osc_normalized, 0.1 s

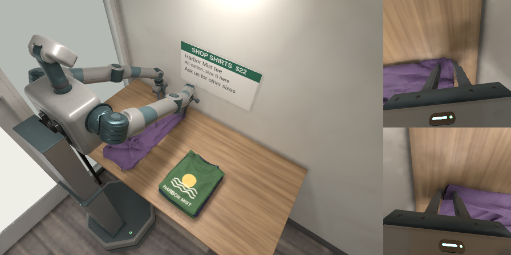R 738 -105 16, -7 14 -99, -100 0 7, 36. L 745 106 16, -5 -14 -99, 100 -1 -5, 42. Base. Camera -227 -797 1319, 53 33 -78, 57 -82 4

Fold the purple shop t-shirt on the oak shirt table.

[-0.007, 0.002, -0.002, -0.004, 0.001, 0.001, 0.49, -0.008, 0.002, 0.001, 0.000, 0.000, 0.000, 0.46, 0.000, 0.000, 0.000]
